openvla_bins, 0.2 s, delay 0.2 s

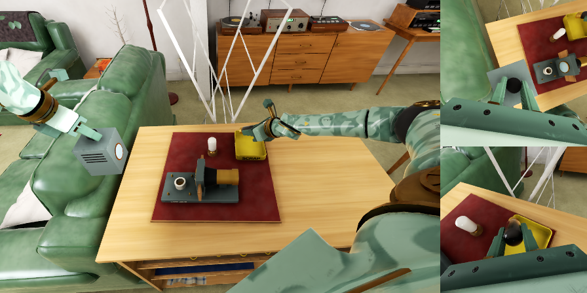R 114 -64 787, -49 -1 87, 76 -49 42, 31. L -345 -34 531, 20 35 92, 88 34 -32, 29. Base. Head -32 47. Camera 1454, 0 -68 -73

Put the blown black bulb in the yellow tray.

128 128 128 128 128 128 64 128 128 128 128 128 128 44 128 128 128 128 128
